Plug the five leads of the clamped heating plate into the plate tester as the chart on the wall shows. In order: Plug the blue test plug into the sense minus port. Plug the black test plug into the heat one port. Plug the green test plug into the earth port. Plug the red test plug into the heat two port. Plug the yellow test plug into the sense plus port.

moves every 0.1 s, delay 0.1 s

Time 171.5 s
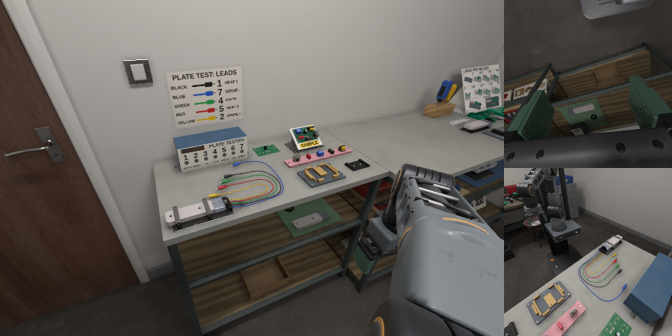C535 R567613325500600501403501476094e523546254

hold
B503500501
B512500503
B525500505
B537500507
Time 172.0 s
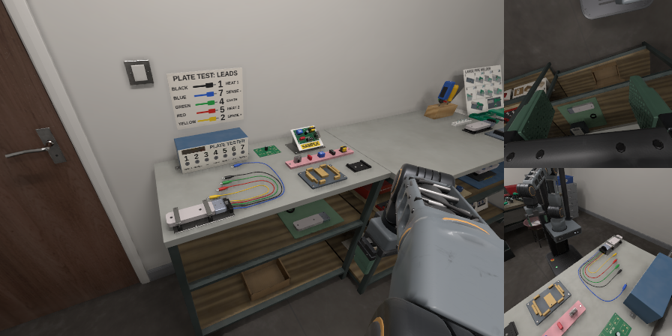C535 R567613325500600501403500476094e523546254

B547500510
B555501512
B561501513
B564501513
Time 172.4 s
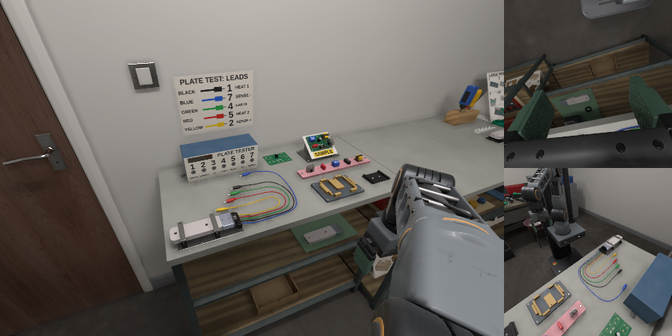C535 R567613324500600501403500477094e523546251

B566501512
B564501513
B560501512
B552501510
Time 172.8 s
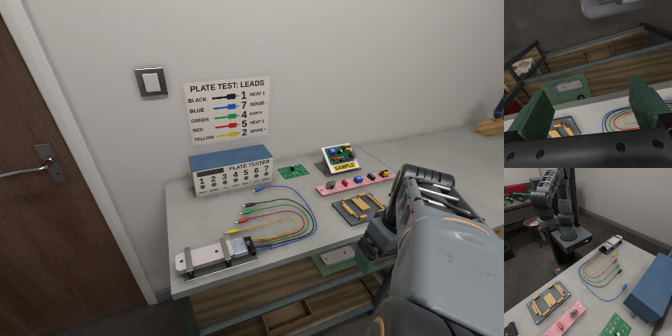C535 R567613324500600501403500477094e523546251

B544500508
B534500505
B522500504
B509500503
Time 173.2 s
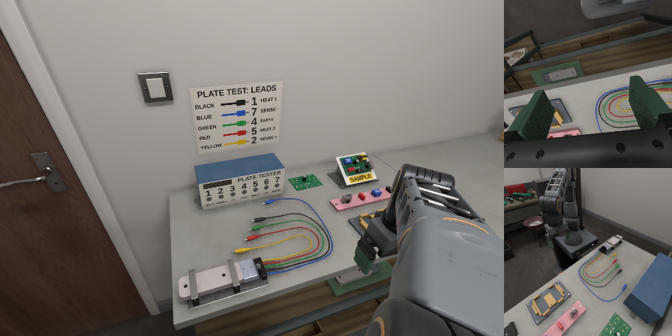C535 R567613324500600500403500477094e523545253

hold
hold
hold
R492501509501498500460
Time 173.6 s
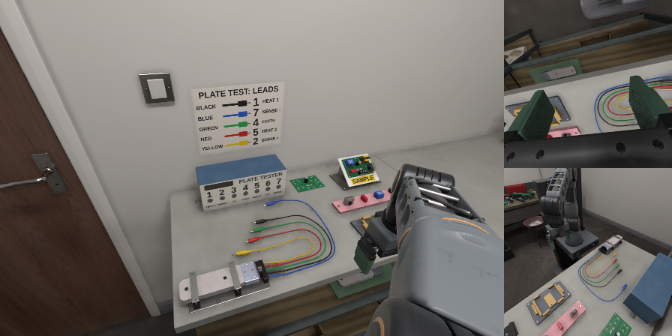C535 R567613325500600501403500477094e523545254

R483503519502495501460
R475504529503492501460
R470505535504491501500
R466506539504490502500
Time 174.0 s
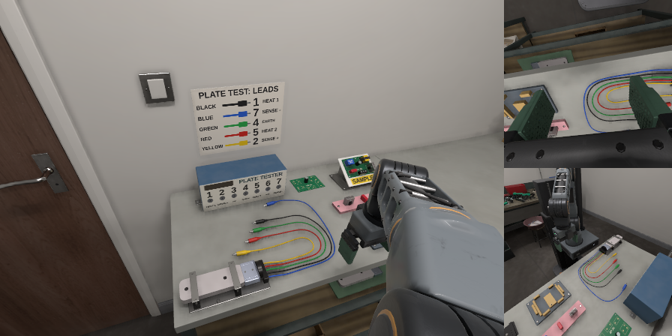C535 R559614334499600504405501469090e525545256

R464506541505489502460
R463506542505488503460
R463506542505488503460
R462506543505489503464
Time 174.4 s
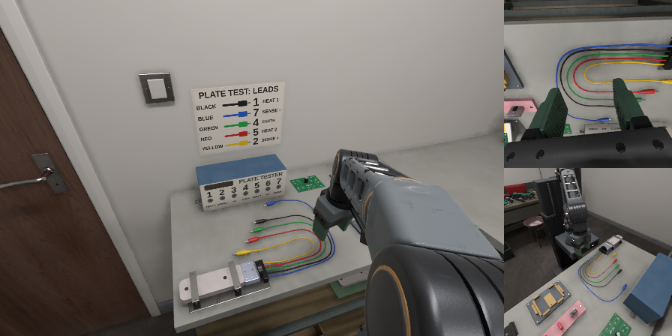C535 R544616351495599509411500453054e530544265

R462506543505489503500
R462506543504489503500
R463506542504489503500
R465505539504489504500
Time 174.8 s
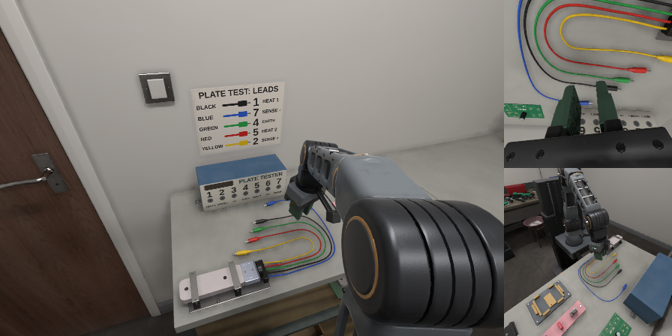C535 R528619369490599513420500440022e531545279

R468505535504490504500
R476504527503493503500
R483503519502495502500
R492501510
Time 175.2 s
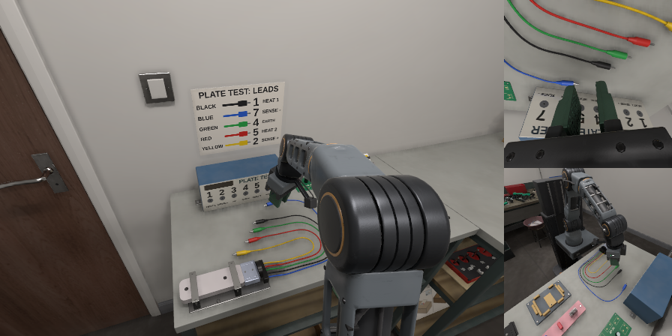C535 R516621382484597516428499430022e529549292

R497500504501499500500
hold
hold
R501501504500492500540
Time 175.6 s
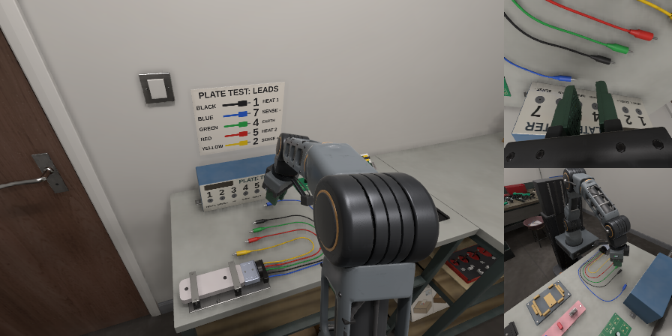C535 R514621384484597516429500429022e528549295

R502502508500483500540
R503504512500476500540
R503505514501470500540
R504507516501466501540
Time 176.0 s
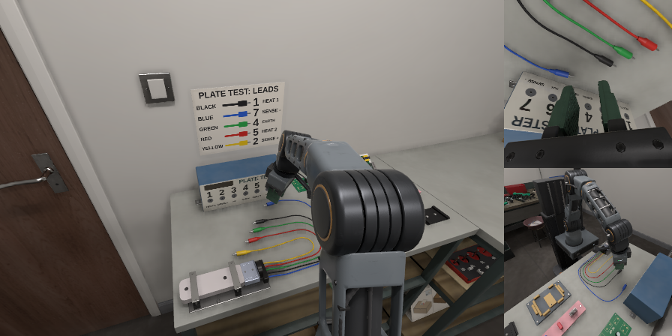C535 R515622388480597511451500413032e529551299

R504509516500464501500
R504511517501463500500
R504513517501463500500
R504517515501466500500
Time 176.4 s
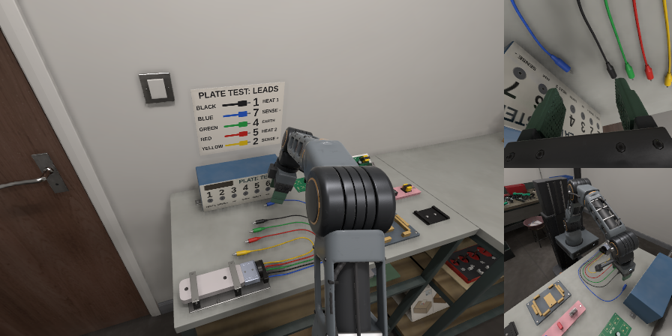C535 R517626395477597501503501400067e530558311

R504520514501471501500
R503522510501479501500
R502520505500489500500
R501512501500495500500
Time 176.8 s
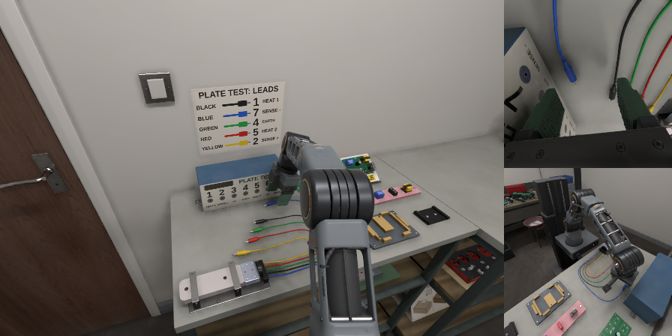C535 R518635400477597492540502408067e530566321

hold
R500500500
hold
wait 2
R497501504504501501487
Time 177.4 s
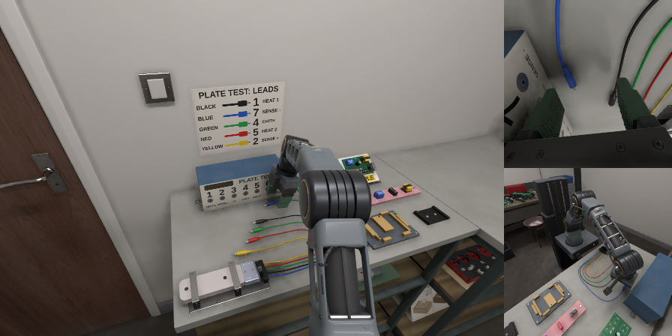C535 R518637400477597492542502409067e530567322

R495504508508502502500
R497512506
R499520502
R500521501501500500500
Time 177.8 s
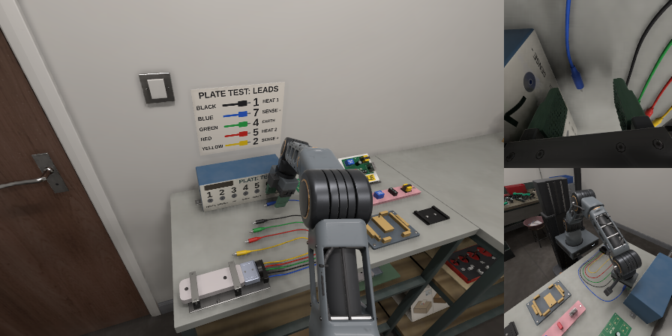C535 R517639402475597499540509409055e530567322

R500516500500500500500
R501509498497500499500
R502504496494500497500
R502502496494500497500
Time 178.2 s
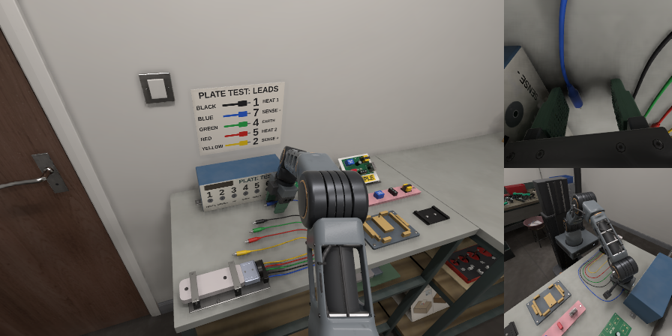C535 R517646402476597498540508409054e530569324

R501503497495500498500
hold
R500501499
hold
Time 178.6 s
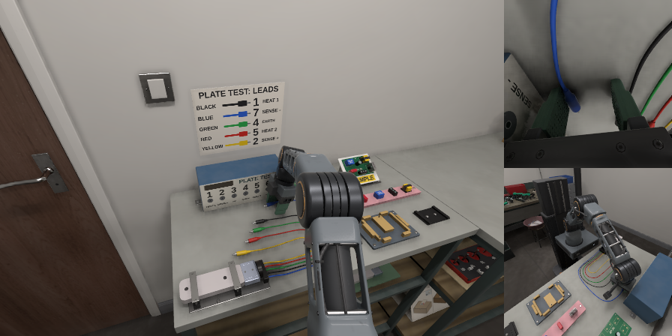C535 R518647401479597491541500409054e530571325

R500501499499500500460
R500501499499500500460
R500501499500500500460
hold
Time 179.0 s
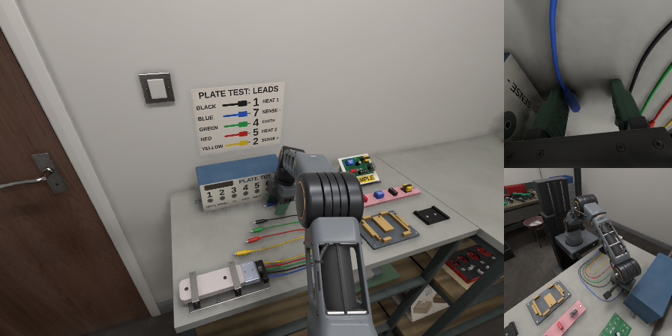C535 R518647401479597491541500409055e530571325

R500501500499500500460
R500501500499500500460
hold
hold
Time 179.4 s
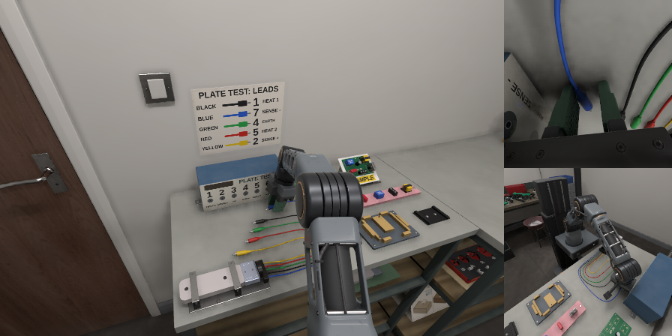C535 R518647401479597491541500409023e530571326

hold
hold
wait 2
R501489499500504500500
R502476499500509500500
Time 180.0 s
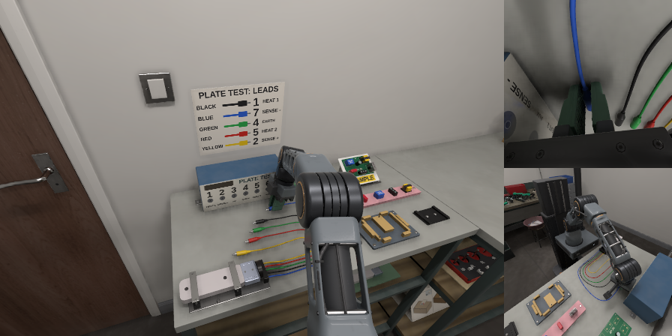C535 R518647401479597491541500409012e530571326

R503470500501518500500
R504475500500527500500
R506481500500533500500
R507486500500536500500
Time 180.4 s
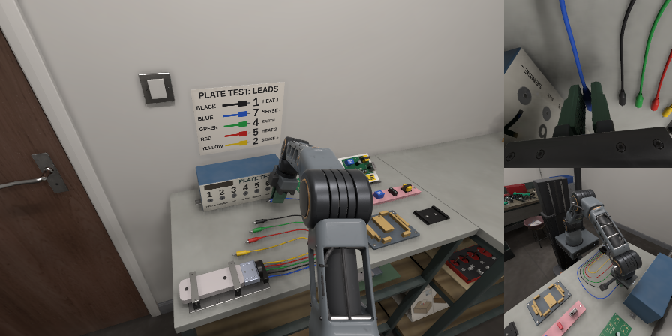C535 R519637400478597496516500401012e530566321

R507491499500537500500
R507495499500537499500
R507497500500536499500
R507499501500537499500
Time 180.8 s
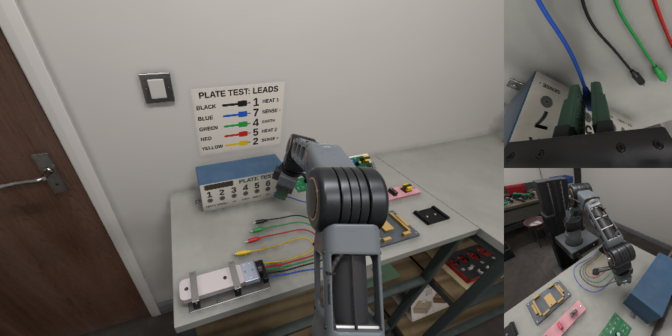C535 R522632400479597509464500407012e531561315

R507499502500537500500
R506501503501536500500
R505503506501535500500
R503506508500531499500
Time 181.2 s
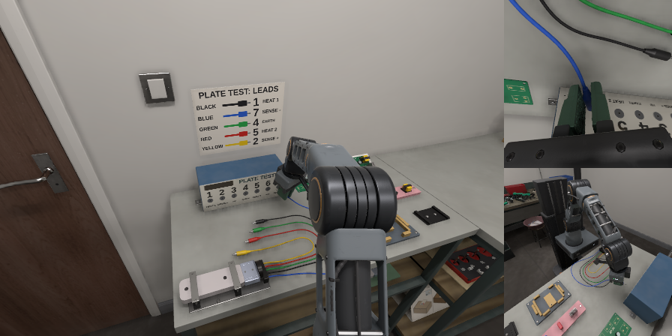C535 R525632401486597518421500439012e531558311

R501509512500522499500
R499510513500513500500
R499506509
hold
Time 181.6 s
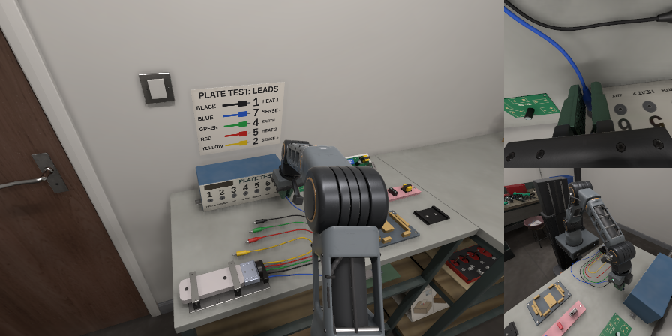C535 R525635405494597522405501469012e530560314

hold
hold
R499501502
R498501503499500501500
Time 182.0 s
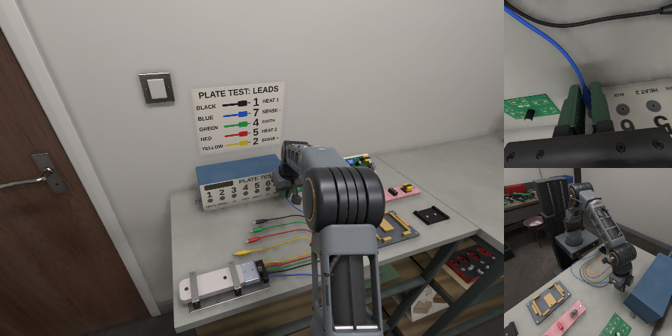C535 R525636406494597522405501470012e530561315

R497501506
R498500507
R498500506
R498500504
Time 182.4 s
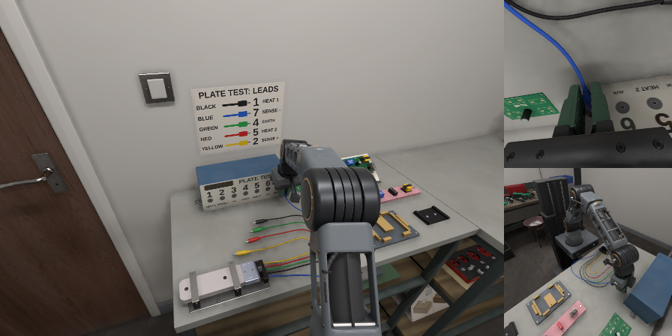C535 R524636408493598521404500470012e530563317

hold
hold
hold
R499500505
R498501507501500500500
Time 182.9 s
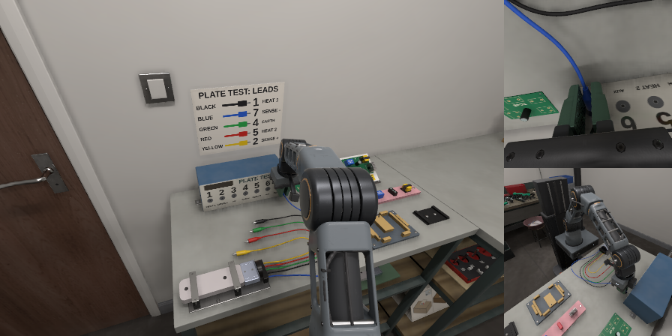C535 R524636409493598521404500470012e529563318

R497501510
R496501512502500500500
R496501512
hold
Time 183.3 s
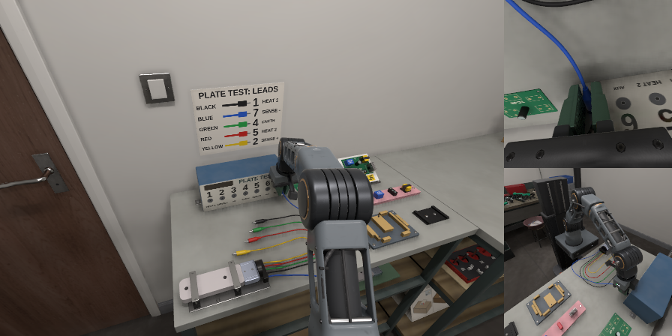C535 R523636412493598521404500470012e529565320

hold
R499500503502500501500
R500500499501500501500
R501500498
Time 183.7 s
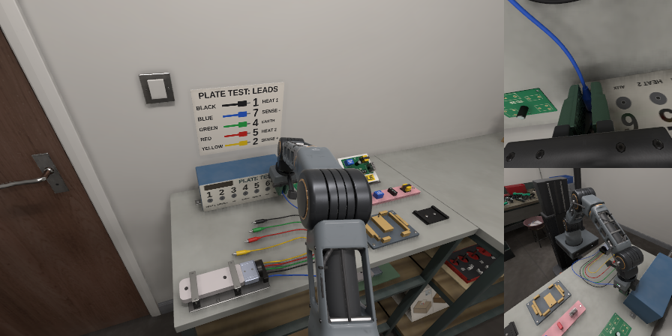C535 R523636412493598521404500470012e529565320

hold
hold
R500500498500500500510
hold
hold
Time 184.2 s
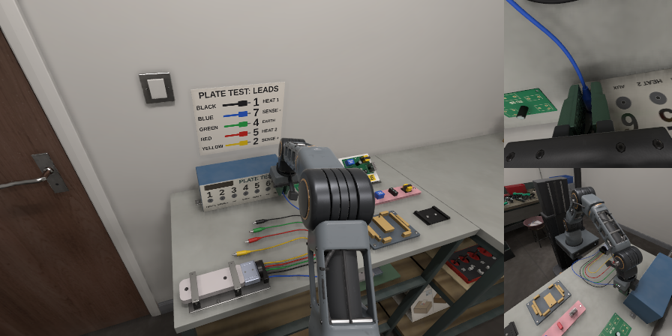C535 R523636411493597522404500471012e529564319

hold
hold
hold
hold
hold
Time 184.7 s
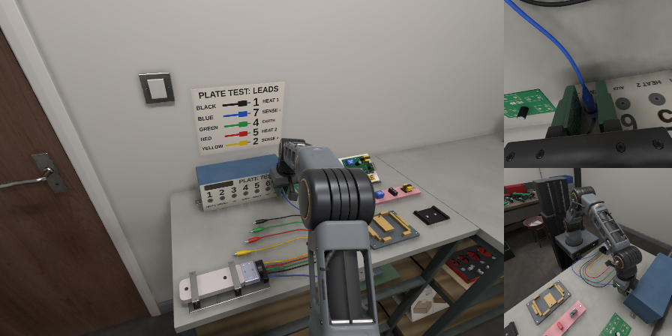C535 R523636411493597522404500471022e529564319

R499490495500495500500
R498480489500489500500
R494479484500480500500
R490486482500473500500
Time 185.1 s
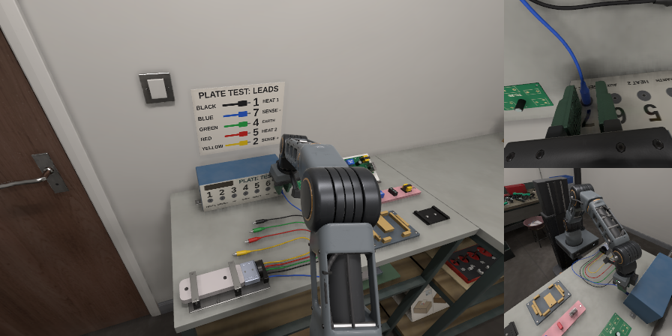C535 R523631408491597521408500460022e529562316

R487492481500467500500
R486494482500464500500
R486498483500464500500
R486501483500464501500
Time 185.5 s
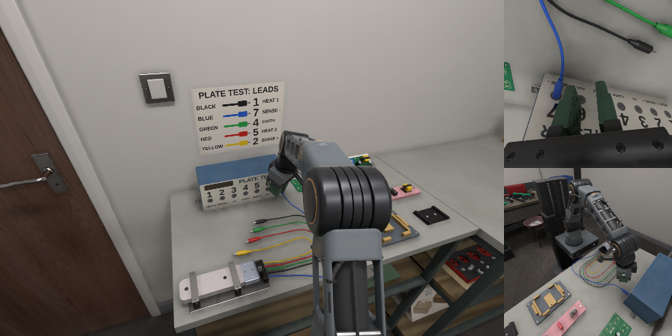C535 R517628400482597514438501421022e529558311

R486503483499464501500
R485504483499464500500
R485505483500464500500
R487506483500464501500
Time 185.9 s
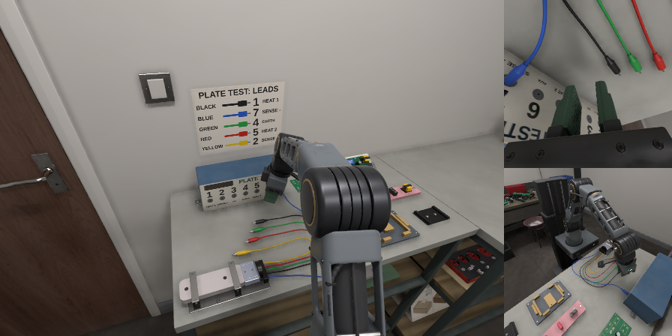C535 R511629392478597503487500401022e528557310

R488510485500466501500
R489514487500470501500
R492515490500478500500
R495515494500487500500
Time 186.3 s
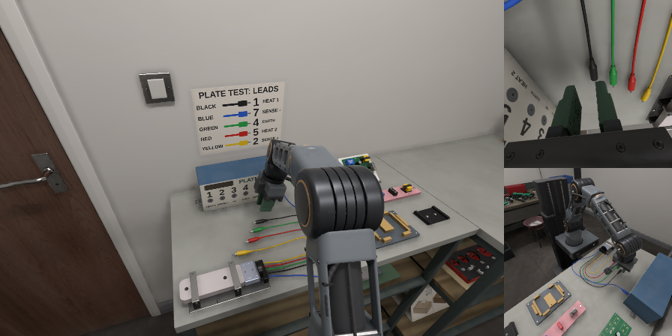C535 R506634386478597492534500406022e526558311

R498510497500494500500
R500504499
hold
hold
hold
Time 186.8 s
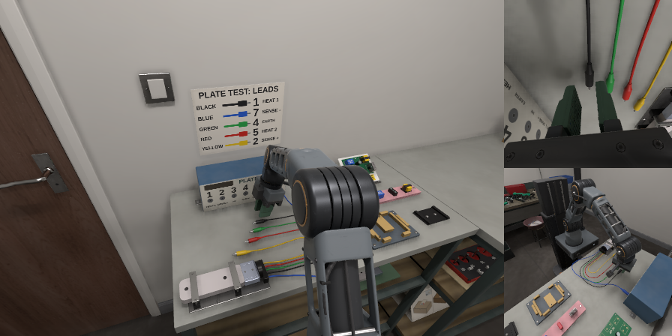C535 R505637385479597491541500409022e525559312

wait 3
R501505499499507500500
R501511498499513500500
R501518498500512500500
R501521498500507500500
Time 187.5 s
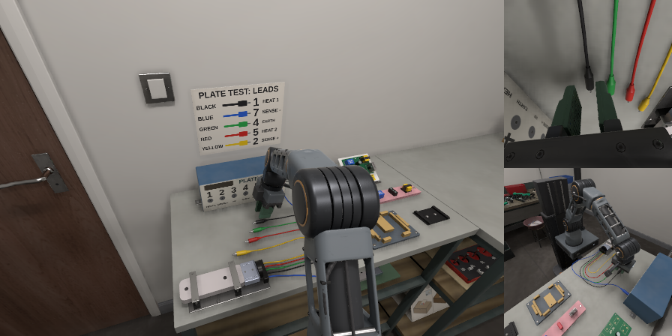C535 R505639385478597492533499405022e525558312

R501517499500503500500
R500510500
R500505500
hold
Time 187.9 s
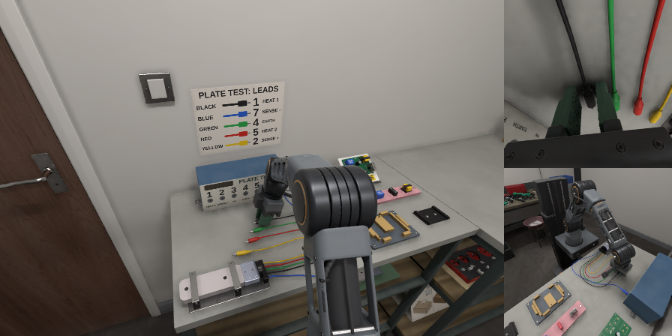C535 R506646385477597494526500403022e525559313

R500500500
R500500500500500500478
hold
hold
hold
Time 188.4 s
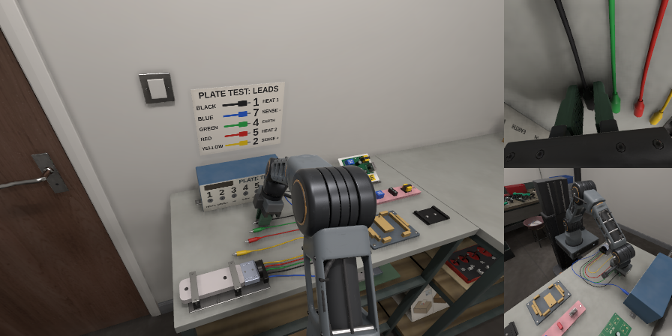C535 R506647385477597494526500404013e525560313

hold
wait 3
R497488500500503500500
R493477500500507500500
R486472499500516499500
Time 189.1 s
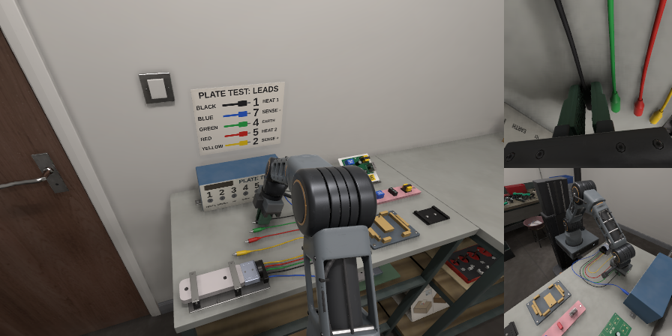C535 R505645384477597494525500403012e525559312

R479474498500524499500
R473480498500529500500
R471486497500532500500
R470492497500534500500
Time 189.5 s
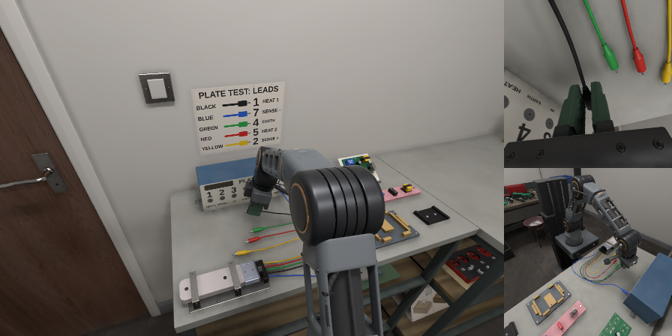C535 R497634384477597501493500400012e523555306

R470495497500535500500
R470498498500535500500
R471499499501534500500
R470500499501534500500
